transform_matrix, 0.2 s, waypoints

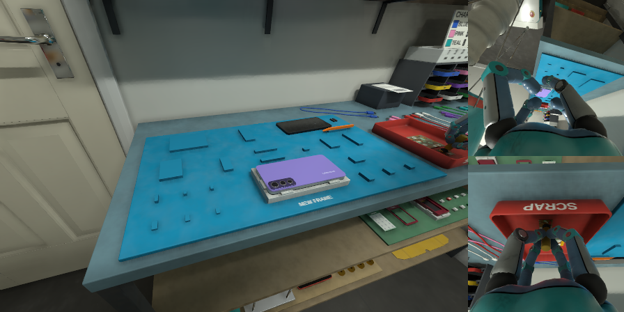R 244 -696 38, 35 -6 -94, 79 56 26, 7, tips 0 -9 122, 10 0 121, 0 11 122, -11 0 123. L 355 125 159, -7 -41 -91, 63 68 -36, 6, tips 0 0 123, 19 0 91, 0 -19 91, -19 0 91. Base. Head -27 35. Camera 154 -38 260, 73 -37 -57, -45 -89 0
right matrix: -0.505 0.789 0.349 0.244 0.829 0.556 -0.058 -0.696 -0.240 0.260 -0.935 0.038; gripper: 0.007; thumb: 0.000 -0.009 0.122; index: 0.010 0.000 0.121; middle: 0.000 0.011 0.122; ring: -0.011 0.000 0.123
left matrix: -0.769 0.635 -0.074 0.355 0.604 0.684 -0.410 0.125 -0.210 -0.360 -0.909 0.159; gripper: 0.006; thumb: 0.000 0.000 0.123; index: 0.019 0.000 0.091; middle: 0.000 -0.019 0.091; ring: -0.019 0.000 0.091
base: 0.000 0.000 0.000
head: -0.472 0.611

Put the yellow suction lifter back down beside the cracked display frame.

right matrix: -0.511 0.793 0.332 0.243 0.832 0.554 -0.041 -0.694 -0.216 0.255 -0.942 0.025; gripper: 0.000; thumb: 0.000 0.012 0.107; index: -0.021 0.000 0.097; middle: 0.000 -0.021 0.097; ring: 0.022 0.001 0.098
left matrix: -0.770 0.634 -0.074 0.356 0.604 0.685 -0.407 0.124 -0.207 -0.358 -0.910 0.159; gripper: 0.007; index: 0.020 0.000 0.092; middle: 0.000 -0.019 0.092; ring: -0.020 0.000 0.092
head: -0.471 0.612
